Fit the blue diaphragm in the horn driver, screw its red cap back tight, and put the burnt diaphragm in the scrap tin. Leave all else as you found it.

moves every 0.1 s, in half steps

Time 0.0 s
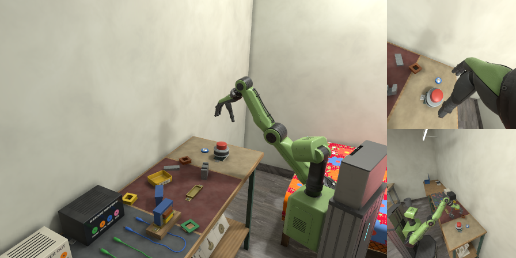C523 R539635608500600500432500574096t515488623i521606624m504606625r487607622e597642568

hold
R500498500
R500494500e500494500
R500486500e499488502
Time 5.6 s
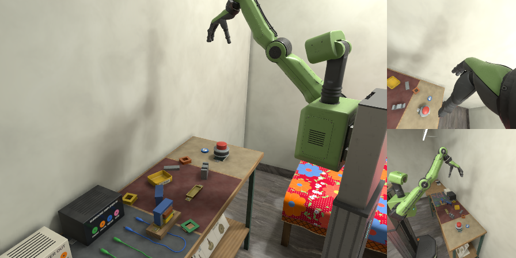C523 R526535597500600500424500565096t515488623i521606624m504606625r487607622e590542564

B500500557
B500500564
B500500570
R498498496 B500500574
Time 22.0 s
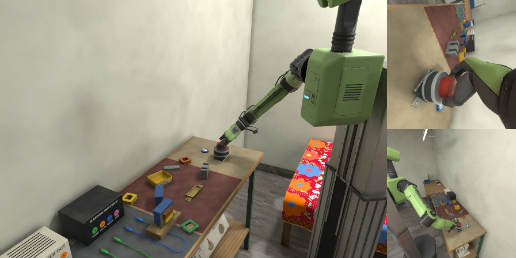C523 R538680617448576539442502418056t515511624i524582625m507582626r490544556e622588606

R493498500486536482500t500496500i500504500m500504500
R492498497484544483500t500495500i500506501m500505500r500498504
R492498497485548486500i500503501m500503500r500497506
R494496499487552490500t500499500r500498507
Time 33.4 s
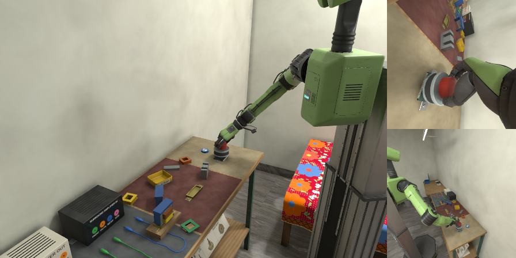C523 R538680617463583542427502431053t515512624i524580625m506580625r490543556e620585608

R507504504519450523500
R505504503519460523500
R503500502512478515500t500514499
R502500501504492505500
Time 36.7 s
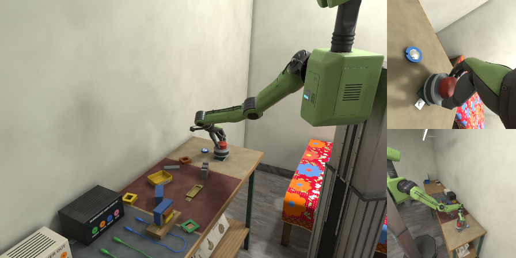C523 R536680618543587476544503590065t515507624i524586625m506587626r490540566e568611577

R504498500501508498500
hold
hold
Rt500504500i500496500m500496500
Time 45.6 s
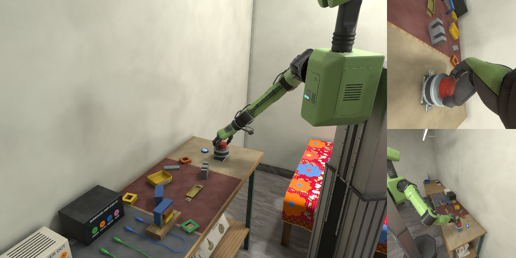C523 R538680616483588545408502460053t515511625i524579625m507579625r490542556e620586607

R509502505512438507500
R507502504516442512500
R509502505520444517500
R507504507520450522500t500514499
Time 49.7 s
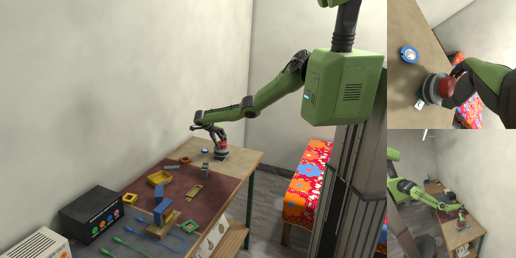C523 R537680618543587475547503588063t515508625i523585625m506586626r490540566e567610577

Rt500504500
R500500500500496500500t500504500i500495500m500494500
R500500500499488502500t500504500
R499500497501474503500i500498500m500497499
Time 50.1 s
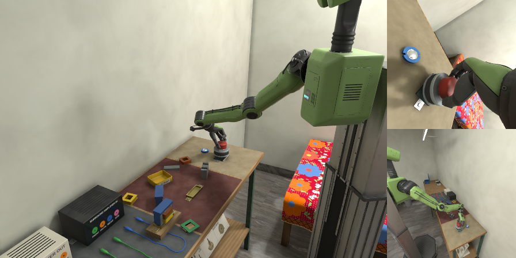C523 R537680618543587478540503591055t515510625i523580625m506580626r490540566e569611577

R500498496503456507500t501516498i500493499m500494498r500500498
R501498494503438511500t501527495i499488498m500489496r500500497
R501498494501420510500t501527495i499488498m500488497
R501498494499408506500i499487498m500487497r500500497
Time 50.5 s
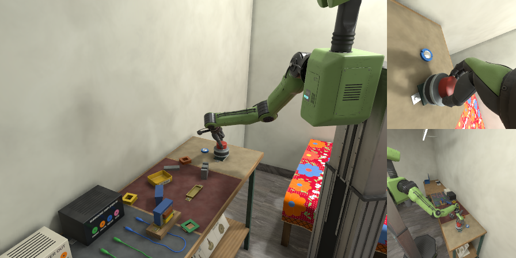C523 R537680618543590502490503599052t516513624i524579625m506579625r490540563e588618581

R501500494499402502500t500521497i499489499m500489498r500500497
R503500492501402498500t498518497i499490499m500491498
R503500492505402496500t498516498i499492499m500493499r500500497
R504502493506402494500t498513499i499493500
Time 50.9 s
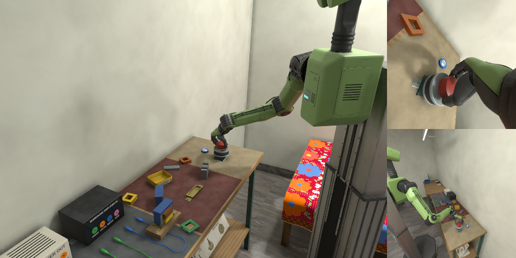C523 R537680617531589532425502566052t517512624i524580625m506579625r490540560e609613590

R506500494508400495500t497511499m501494499r500501497
R508500495507402497500t497510499i499494500
R508502498503402499500m500494499r500501498
R510502499497402501500t497510499r500501498
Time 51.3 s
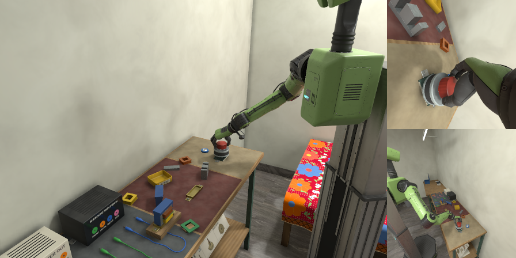C523 R537680617501587548400503499053t516512624i524580626m506580626r490541557e621597601

R509500501498410499500i499494499r500501499
R510500504500420500500r500501499
R509502505505432503500t499511499r500501499
R510502504512438507500
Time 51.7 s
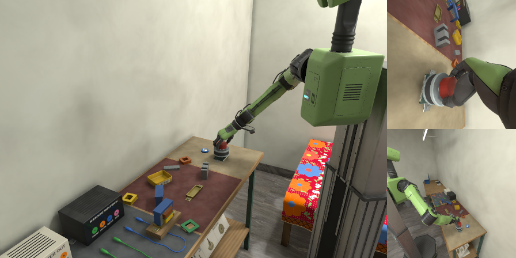C523 R538680616473586543417502444053t514511624i524579625m506579626r490543556e620585608

R508502503516442512500t500512499
R509502505520444517500t500513499
R509504505520452522500
R507504504517462522500i500493500
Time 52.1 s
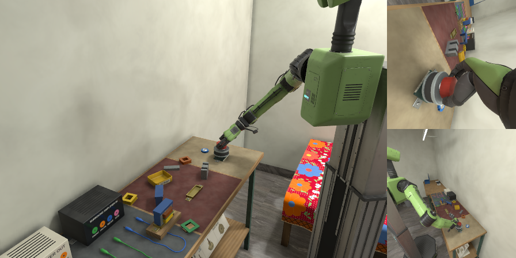C523 R538680617445575538445502417053t515512624i524580625m506580626r490543555e622587607

R503502502511478516500
R501500503
hold
R499500502
Rt499508499i499494499m500495498
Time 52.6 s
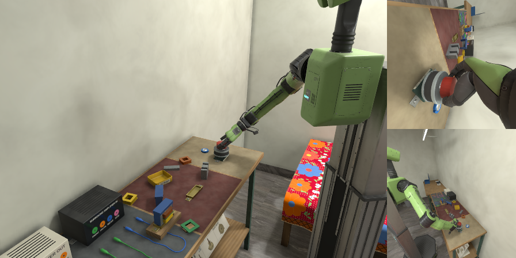C523 R539680617439571537450502413053t515512624i524580626m506580626r490543555e623590605

Rt500503500i500498500m500498500
R499500502499502497500t500499500i500501500m500501500
R497500501495510492500t500498500i500502500m500502500
R496498500493518489500t500497500i500503500m500503500
R496498500489526484500t500496500i500504500m500504500
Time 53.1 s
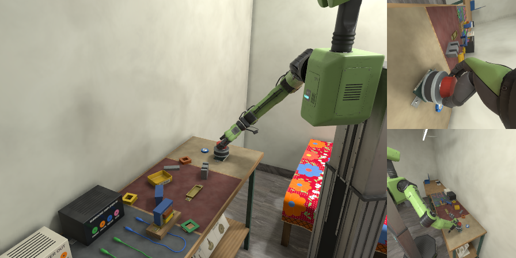C523 R538680617446575538444502417058t515510624i524583626m506583626r490543555e622588606

R496498500486534482500t500496500i500505500m500505500r500498505
R494498499486540482500t500498500i500503500r500499506
R492498497486544484500m500502499r500499507
R492498497487548490500i499500500m500500499r500499506
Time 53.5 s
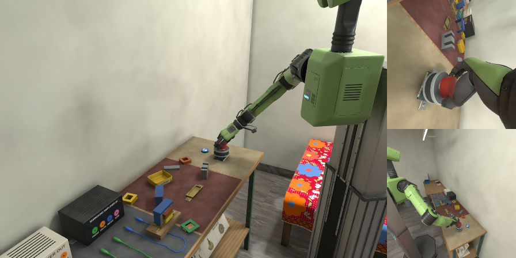C523 R538680617468585543423503436065t515507624i524587626m506587626r490541561e620584608

R494498499488552493500r500499505
R494498499492558497500
R494498499497564498500
R494498499502574501500
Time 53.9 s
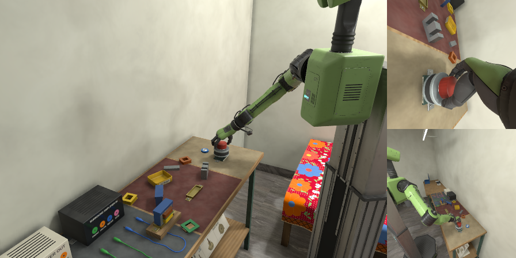C523 R538680617491588546403503475065t515507624i523587626m506587625r490540566e620588607

R493500500504582500500
R493500500502580501500
R492500502500572500500
R493500503498560499500
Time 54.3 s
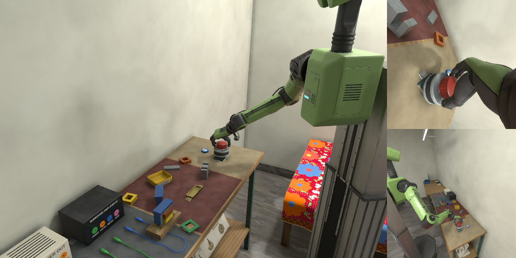C523 R537680617518588544406502533065t515507624i523587626m506587625r490540566e618604597

R498498503497546501500
R500496504499524502500
R501498503500508500500
hold
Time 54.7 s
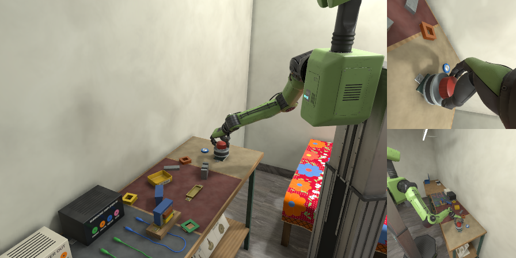C523 R537680617526589538415502553065t515507624i523587626m506587625r490540566e615609593

hold
Rt500504500i500497500m500496500
R500500500500498500500t500505500i500496500m500495500
Ri500496500m500495500
R500498500500496500500t500504500i500496500m500495500
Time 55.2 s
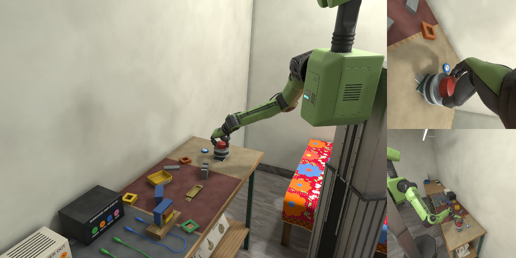C523 R537680617526589538415502553057t515511624i523583626m506582625r490540566e615609593

R500498500501488498500t500504500i500495500m500496500
R501500498503476499500t500504500i500498500m500498500
R504500498503458499500t500516498i500493499m500493498r500500498
R507500497503442499500t501528495i499489498m500489497r500500497
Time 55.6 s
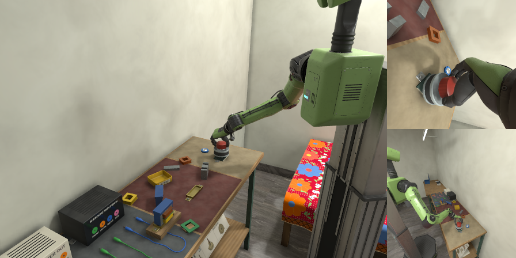C523 R537680617519588544407502536054t516512624i523581626m506580625r490540566e618605596

R507500500500428500500t501528495i499488498m500488497
R507500500498418499500t500526495i499487498m500487497r500500497
R507500500498422499500t499522496i499489499m500489498r500500497
R504500500498434499500t499519497i499490499m500490498
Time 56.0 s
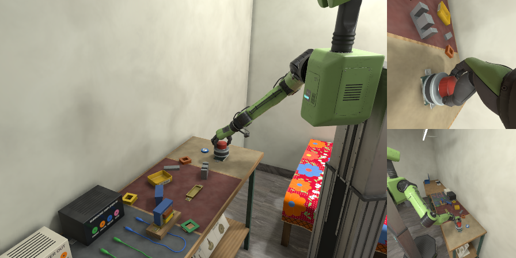C523 R538680617493588547402503480052t516513624i524580625m506580625r490541562e621589606

R504496500498452499500t499517498i499492500m500491499r500500497
R504494500501470498500t500515498i500493500m500492499
R502494501501486498500t500514499i500494500m500493499r500501497
Rt500513499
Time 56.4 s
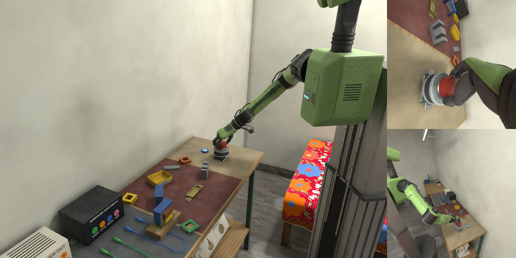C523 R538679617482588544410504456053t515513624i524581626m506581625r490541558e619583609

Rt500512499r500501498
Rr500501498
R500496500
R500482500501498494500
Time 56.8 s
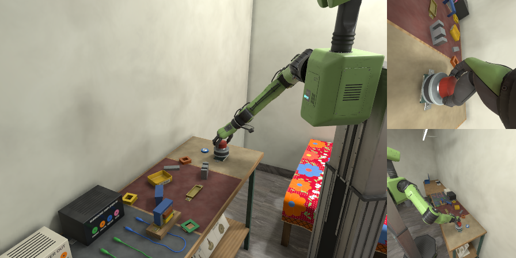C523 R538678617483588544410504456053t515513625i524580626m506581625r490542556e618582609

R498468499503498488500
R496468495507508488500t501512499r500501500
R500474493514520492500
R511478483518528494500
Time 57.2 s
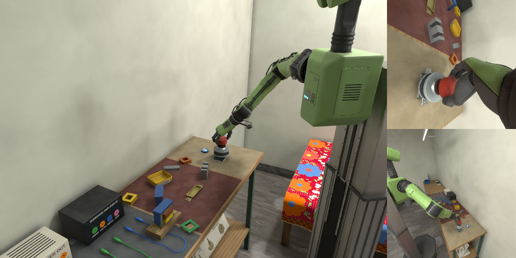C523 R538672616494585552407514465053t515513625i524580626m506580625r490543556e611572613

R523482470518528497500
R536504445508516498500
R543526423496500495500
R536546419487484499500
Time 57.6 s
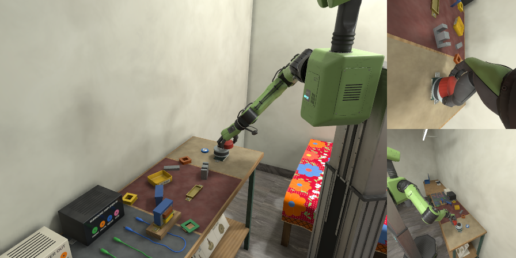C523 R546675603500584554406517472053t516513625i524580626m506580625r490543556e619581610

R524556423482474506500
R514558436482474510500
R508556449485478512500
R503556464492486514500
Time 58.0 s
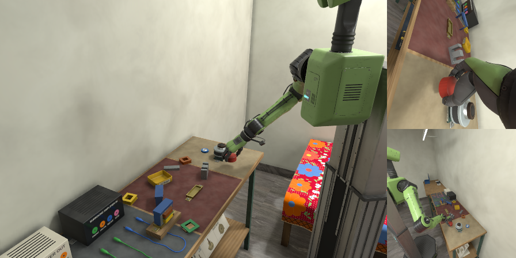C523 R548688590484589543411506455053t516512625i524580626m506580625r490543556e632597599

R502556478495494511500
R500546488
R500532496500502504500
R500518500
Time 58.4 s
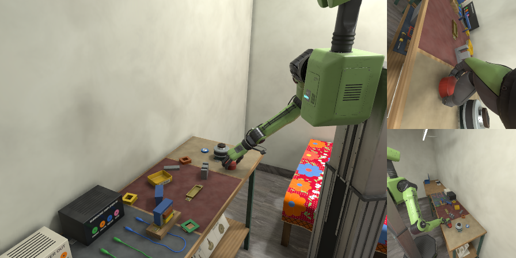C523 R548697587479589542411501454053t516512625i524580626m506580625r490543556e636608589

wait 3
Rt501510499i499496500m500495499
Rt500504500i500499500m500498500
Rt500499500i500501500m500501500
Rt500498500i500502500m500502500
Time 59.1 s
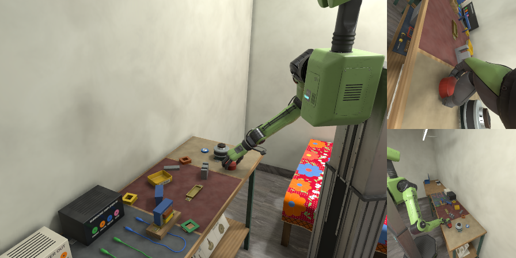C523 R548697587479589542411501454055t515510625i524580625m506581626r490543556e636609588

Rt500497500i500504500m500504500
Rt500496500i500506500m500505500
R502500501t500493500i501511500m500508500r500498504
Rt500496500i501511500m500506500r500499505
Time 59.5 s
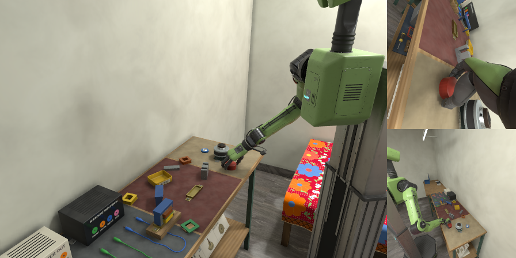C523 R548697587479589541411501454067t515505625i523587626m506587626r490542558e636609588

Ri501510500r500499506
Ri501506499r500499506
Rr500499505
Rr500499504
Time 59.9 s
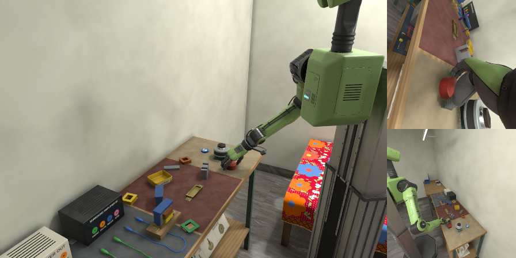C523 R548697587479589542411501454073t515504625i524594625m506590626r490541565e636608588

R502494501501500498500i500499500
R502472501499498497500
R500450500499494497500i500496501
R498438499499490494500
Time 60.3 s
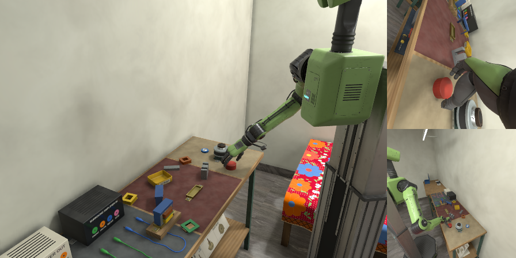C523 R548689588480589541413503451071t515504625i524592625m506590626r490540566e635603593

R499438497499488494500
R497446498497484493500
R493456500494480494500i499499500
R484466518493470496500
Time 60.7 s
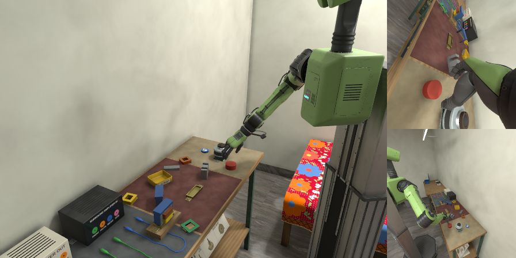C523 R547678587478591535421504439071t515504625i524590626m506590626r490540566e627585607

R477476537492462497500
R475484552493464500500
R476486558493470503500
R481486561496476507500
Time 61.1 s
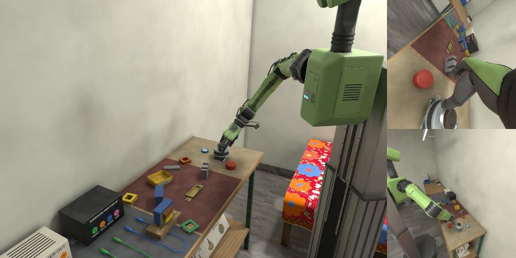C523 R541675599470592524438500421070t515504625i523589626m506590626r490540566e613572613

R484484563499478509500
R488482568500482512500
R491482567502486513500
R496490556503492514500
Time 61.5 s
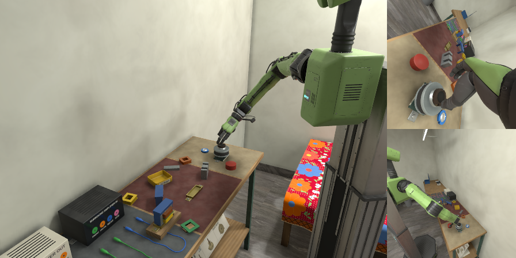C523 R538671613459589520449496414070t515504625i523589626m506590626r490540566e611571613

R499500539506498513500
R502504520505502510500
hold
R500502500
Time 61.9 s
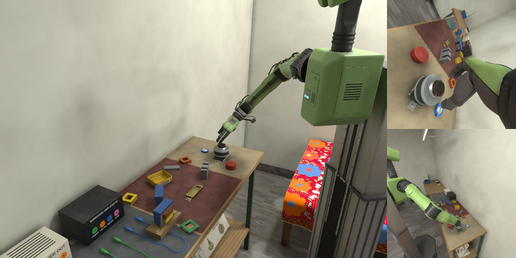C523 R539671617454586522449495414070t515504625i523589626m506590626r490540566e614574612

hold
hold
Rt500498500i499502500m500494499
Rt500493500i497508500m499477491
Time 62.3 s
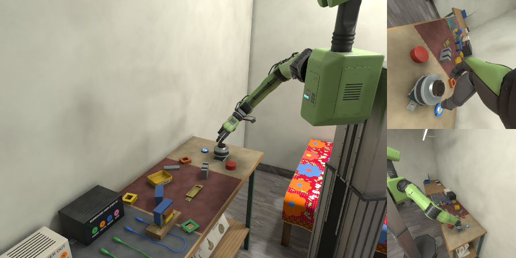C523 R538671617454586522449495414070t515503625i523590626m506586625r490540566e614574612

Rt500488500i494511500m499458469
Rt500486499i494511499m500462455
Rt500490498i495508498m501478460
hold
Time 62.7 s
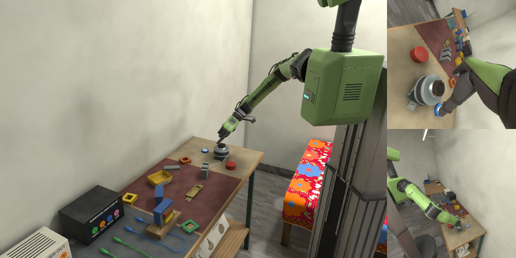C523 R538671617454586522449495414070t515489623i516604624m506544579r490540566e614574612

Rm500499492
hold
Rm500500499
Rt500505501i499498500
R498516499508506503500t500515501i499490501
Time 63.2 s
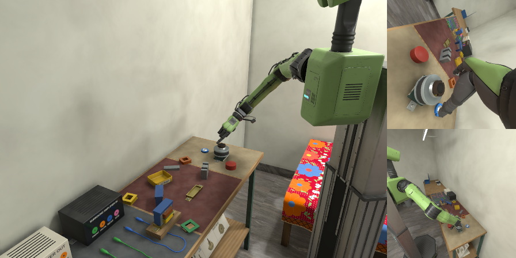C523 R538672617454586523449496414068t515490624i515603625m506544575r490540566e614574612

R498538496518514509500t500516501i500488501
R500544496519518512500t500513500i500489500
R502538497511516512500t500513500i500489500
R502524497505510508500t500514500i500488500
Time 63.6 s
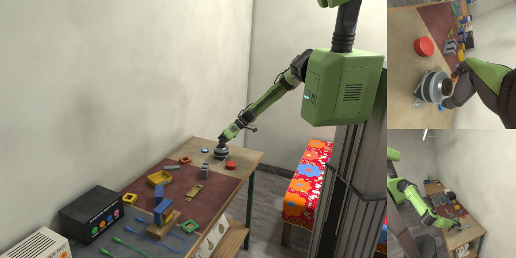C523 R538680617451579538439500421042t515509624i515588625m506544575r490540566e621585608

Rt500515500i500488500
R498502499i500489500
Rt500502500i500495500
Rt500496500i500495500
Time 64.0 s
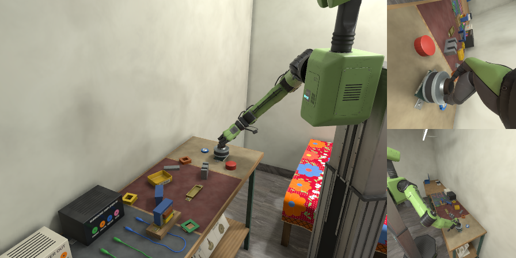C523 R538681617451578538438500421027t515518624i515577626m506544574r490540566e622587607

Rt501501500
Rt501509499i501490499m500500497r500500498
Rt501516497i502484497r500500497
Rt501516497i502484496m500500497
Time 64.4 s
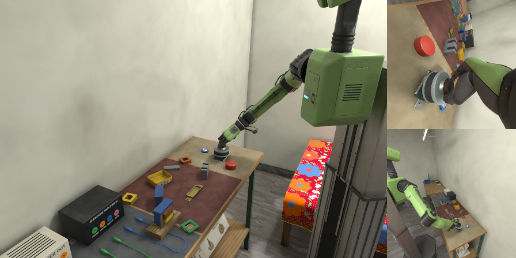C523 R538681617451578538438500421025t515519624i515574625m506544572r490541564e622587607

R500498500t501518497i502482496m500500497r500500497
R500492500499498497500m500500497r500500497
R497478501497492493500m500500497
R484468495498494492500t501517497m500500497r500500497
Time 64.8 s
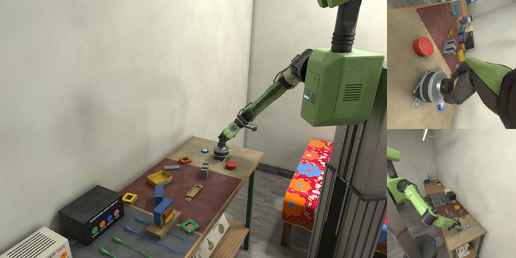C523 R538677617452580536441501419025t515519624i515574625m506544568r490541561e620584608

R453472478500508500500t501516497i502484497m500500497
R427482462505526510500t501515497i501485497m500500497r500501497
R419490457508536517500t501514497i501486497m500500497
R419498459507540519500r500501498
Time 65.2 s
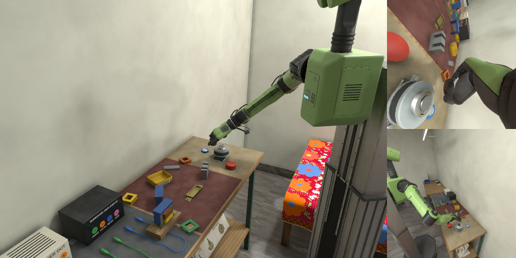C523 R522674610455575548426498433025t515519624i515574625m506544565r490541558e618589606

R429508466502536515500m500501498r500501498
R442518471501530510500
R454530479500524504500r500501499
R465538485498522499500
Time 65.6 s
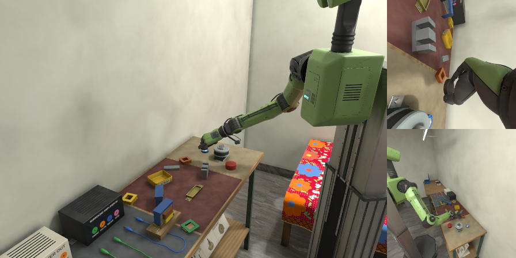C523 R511679605462573557413494451026t515518624i515574625m506545563r490543556e616610593

R476550490496522495500
R485560493495520492500
R492566497494518491500
R496564500494516491500
